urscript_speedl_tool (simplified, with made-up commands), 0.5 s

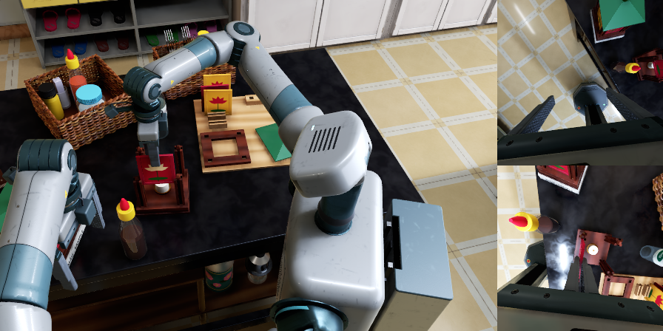R -215 965 870, 0 100 0, -11 0 99, 5. L -285 810 487, 0 100 0, 16 0 99, 128. Base. Camera 1188, 3 75 67, 100 -4 0

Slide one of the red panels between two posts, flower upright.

right: speedl(in_tool([-0.001, 0.002, 0.139, 0.00, 0.00, 0.02]), a=5)
right: rq_move(255)
left: speedl(in_tool([0.000, 0.000, 0.000, 0.00, 0.00, 0.00]), a=5)
left: rq_move(0)
set_base([0.000, 0.000, 0.000])
